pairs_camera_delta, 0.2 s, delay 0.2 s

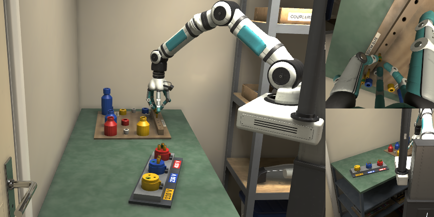R -27 -10 1801, -5 96 27, -97 -11 23, 21, tips 0 -19 146, 112 -36 130, 11 15 147, -11 15 147, -109 -35 133. Base. Camera 581, 4 -96 -27

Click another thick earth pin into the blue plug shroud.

position x=-1 y=+18 z=+5 grip=-10 thumb thumb_x=+0 thumb_y=+5 thumb_z=+0 index index_x=+1 index_y=+0 index_z=-1 middle middle_x=-3 middle_y=-4 middle_z=+0 ring ring_x=+3 ring_y=-5 ring_z=+0 little little_x=-4 little_y=-1 little_z=-4 | base forward=+0 left=+0 turn_left=+0.0
